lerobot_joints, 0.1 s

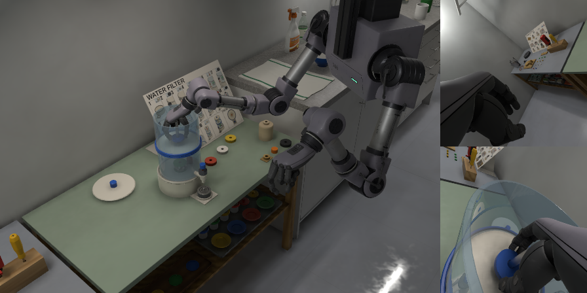R joints 30 -1 80 -9 -75 16, 640 -288 249, -1 4 -100, 96 -27 -2, 47, tips 15 15 124, 23 77 125, 5 77 125, -12 42 56, -28 40 51. L joints 17 15 133 0 -98 0, 494 360 437, 25 26 -93, -97 -1 -26, 24, tips 15 -27 124, 22 -67 126, 5 -66 125, -11 -40 66, -27 -38 59. Torso joints 561. Base. Camera 945 1213 1245, -25 -78 -57, -95 33 -3
{"right_j1.pos": 30.2, "right_j2.pos": -0.6, "right_j3.pos": 79.7, "right_j4.pos": -8.6, "right_j5.pos": -74.6, "right_j6.pos": 16.1, "right_grip.pos": 49, "right_thumb_x.pos": 14.8, "right_thumb_y.pos": 15.2, "right_thumb_z.pos": 124.5, "right_index_x.pos": 23.2, "right_index_y.pos": 77.1, "right_index_z.pos": 125.4, "right_middle_x.pos": 5.0, "right_middle_y.pos": 76.9, "right_middle_z.pos": 125.1, "right_ring_x.pos": -11.7, "right_ring_y.pos": 42.4, "right_ring_z.pos": 55.8, "right_little_x.pos": -27.7, "right_little_y.pos": 39.8, "right_little_z.pos": 50.9, "left_j1.pos": 17.0, "left_j2.pos": 14.9, "left_j3.pos": 133.0, "left_j4.pos": 0.0, "left_j5.pos": -97.9, "left_j6.pos": -0.1, "left_grip.pos": 25, "left_thumb_x.pos": 15.0, "left_thumb_y.pos": -26.9, "left_thumb_z.pos": 124.5, "left_index_x.pos": 22.2, "left_index_y.pos": -66.6, "left_index_z.pos": 125.8, "left_middle_x.pos": 5.0, "left_middle_y.pos": -66.1, "left_middle_z.pos": 125.2, "left_ring_x.pos": -11.3, "left_ring_y.pos": -40.3, "left_ring_z.pos": 65.9, "left_little_x.pos": -27.1, "left_little_y.pos": -37.8, "left_little_z.pos": 59.4, "t1.pos": 560.8, "forward.pos": 0.0, "left.pos": 0.0, "turn_left.pos": 0.0}

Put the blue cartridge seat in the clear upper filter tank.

{"right_j1.pos": 29.7, "right_j2.pos": -0.6, "right_j3.pos": 78.8, "right_j4.pos": -8.7, "right_j5.pos": -73.1, "right_j6.pos": 16.3, "right_grip.pos": 33, "right_thumb_x.pos": 19.8, "right_thumb_y.pos": 56.9, "right_thumb_z.pos": 110.5, "right_index_x.pos": 21.3, "right_index_y.pos": 54.8, "right_index_z.pos": 120.3, "right_middle_x.pos": 5.0, "right_middle_y.pos": 55.6, "right_middle_z.pos": 118.1, "right_ring_x.pos": -11.6, "right_ring_y.pos": 42.4, "right_ring_z.pos": 55.7, "right_little_x.pos": -27.5, "right_little_y.pos": 39.9, "right_little_z.pos": 50.9, "left_j1.pos": 17.0, "left_j2.pos": 14.9, "left_j3.pos": 133.0, "left_j4.pos": 0.0, "left_j5.pos": -97.8, "left_j6.pos": -0.1, "left_grip.pos": 26, "left_thumb_x.pos": 15.1, "left_thumb_y.pos": -27.0, "left_thumb_z.pos": 124.5, "left_index_x.pos": 22.3, "left_index_y.pos": -66.7, "left_index_z.pos": 125.8, "left_middle_x.pos": 5.0, "left_middle_y.pos": -66.2, "left_middle_z.pos": 125.1, "left_ring_x.pos": -11.4, "left_ring_y.pos": -40.5, "left_ring_z.pos": 65.5, "left_little_x.pos": -27.3, "left_little_y.pos": -37.7, "left_little_z.pos": 59.5, "t1.pos": 560.9, "forward.pos": 0.1, "left.pos": 0.1, "turn_left.pos": 0.0}
